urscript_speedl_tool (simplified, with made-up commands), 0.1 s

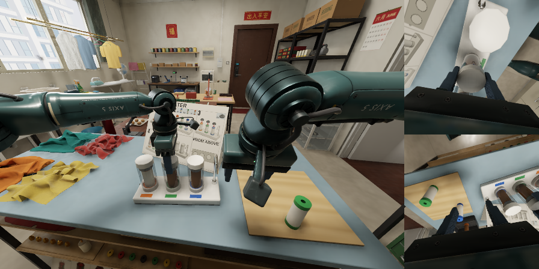R 96 230 229, 4 94 34, -99 0 11, 63. L -105 295 355, 0 100 1, 5 1 -100, 55. Base. Head -5 28. Camera 433, 0 46 89, 100 0 0

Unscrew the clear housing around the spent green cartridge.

right: speedl(in_tool([0.000, 0.000, 0.000, 0.00, 0.00, 0.00]), a=5)
right: rq_move(108)
left: speedl(in_tool([0.002, -0.004, -0.001, 0.01, -0.01, -1.95]), a=5)
left: rq_move(151)
set_base([0.000, 0.000, 0.00])
set_head([0.00, 0.00])
